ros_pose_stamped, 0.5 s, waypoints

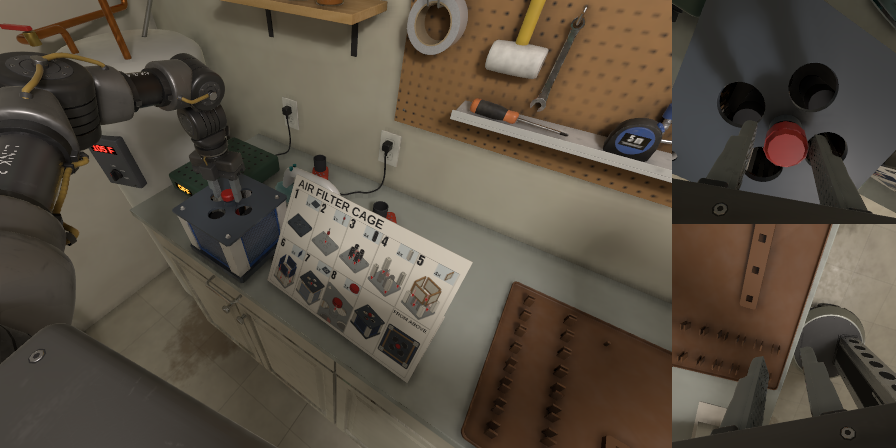R 341 -391 1197, 0 0 -100, -94 -33 0, 30. L 561 539 1068, 0 0 -100, 14 -99 0, 48. Base. Head 25 46. Camera 123 34 1587, 63 29 -72, 42 -91 0
right_pose: {position: {x: 0.3407, y: -0.3911, z: 1.1974}, orientation: {x: -0.816, y: 0.579, z: 0.002, w: 0.000}}
right_gripper: {position: 0.0299}
left_pose: {position: {x: 0.5609, y: 0.5388, z: 1.0685}, orientation: {x: -0.997, y: -0.071, z: -0.001, w: 0.001}}
left_gripper: {position: 0.0479}
base: {forward: 0.0000, left: 0.0000, turn_left: 0.000}
head: {pan: 0.430, tilt: 0.801}

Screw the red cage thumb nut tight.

right_pose: {position: {x: 0.3408, y: -0.3914, z: 1.1974}, orientation: {x: -0.816, y: 0.579, z: 0.002, w: 0.000}}
left_pose: {position: {x: 0.5612, y: 0.5382, z: 1.0696}, orientation: {x: -0.804, y: -0.595, z: -0.001, w: 0.001}}
head: {pan: 0.429, tilt: 0.803}
